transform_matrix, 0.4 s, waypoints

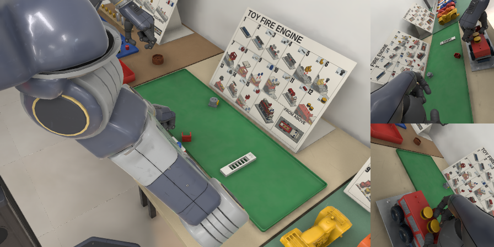R 320 13 86, 6 -5 -100, 87 50 3, 20, tips 17 22 107, 17 71 107, 6 44 68, -10 40 61, -21 40 55. L 439 291 191, 0 0 -100, -47 88 0, 19, tips 16 -23 106, 17 -71 108, 6 -43 74, -10 -40 66, -21 -39 60. Base. Camera -5 -564 748, 43 59 -68, 81 -58 1
right matrix: -0.495 0.866 0.063 0.320 0.865 0.499 -0.054 0.013 -0.079 0.028 -0.997 0.086; gripper: 0.020; thumb: 0.017 0.022 0.107; index: 0.017 0.071 0.107; middle: 0.006 0.044 0.068; ring: -0.010 0.040 0.061; little: -0.021 0.040 0.055
left matrix: -0.882 -0.472 -0.003 0.439 -0.472 0.882 -0.003 0.291 0.004 -0.001 -1.000 0.191; gripper: 0.019; thumb: 0.016 -0.023 0.106; index: 0.017 -0.071 0.108; middle: 0.006 -0.043 0.074; ring: -0.010 -0.040 0.066; little: -0.021 -0.039 0.060
base: 0.000 0.000 0.000

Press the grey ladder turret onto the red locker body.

right matrix: -0.497 0.866 0.061 0.319 0.864 0.500 -0.057 0.013 -0.080 0.024 -0.997 0.106; middle: 0.006 0.044 0.073; ring: -0.010 0.041 0.064; little: -0.021 0.040 0.057
left matrix: -0.882 -0.472 -0.003 0.439 -0.472 0.882 -0.002 0.290 0.004 -0.001 -1.000 0.191; thumb: 0.017 -0.023 0.107; middle: 0.006 -0.044 0.073; ring: -0.010 -0.040 0.065
base: 0.001 -0.001 0.000
